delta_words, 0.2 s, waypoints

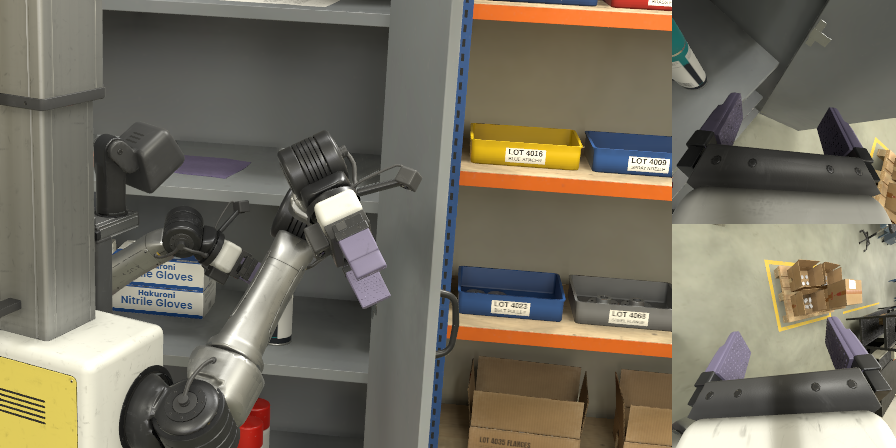R 64 446 1289, 44 66 -61, -12 -63 -77, 94. L -113 698 2011, 80 55 24, 39 -18 -90, 94. Base. Camera 917, 1 28 96, 100 -5 0

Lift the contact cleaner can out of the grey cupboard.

R left 28 up 16 away 5 tipnear 5 cw 8 tipright 2 L left 6 down 21 away 23 tipaway 4 tipright 4 B500500500
